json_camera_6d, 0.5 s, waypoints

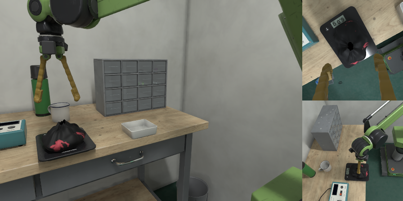R -293 -7 586, -1 97 23, 97 -5 23, 96. Camera 1211, 1 -97 -23
{"arm": {"position": [-0.293, -0.007, 0.586], "rotation": [-0.236, -0.229, 0.944, 0.972, -0.046, 0.232], "gripper": 0.096}}

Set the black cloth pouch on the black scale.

{"done": true}
